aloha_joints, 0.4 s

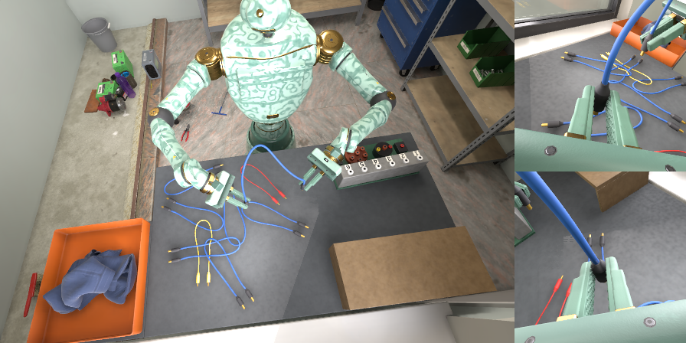R joints 94 43 -77 74 -80 64 -59, 653 -161 222, 35 73 -58, 90 -44 0, 14. L joints 74 39 -61 99 -115 38 -12, 618 47 223, 55 -78 -30, -82 -58 0, 14. Torso joints 311. Base. Camera 956 -96 1028, -46 -1 -89, 11 99 -7
[1.300, 0.676, -1.073, 1.731, -2.000, 0.667, -0.205, 0.13, 1.647, 0.748, -1.343, 1.295, -1.389, 1.124, -1.033, 0.13, 0.311, 0.000, 0.000, 0.000]

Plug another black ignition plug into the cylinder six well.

[1.291, 0.672, -1.068, 1.726, -2.011, 0.652, -0.197, 0.00, 1.647, 0.755, -1.343, 1.300, -1.389, 1.125, -1.031, 0.00, 0.311, 0.000, 0.000, 0.000]
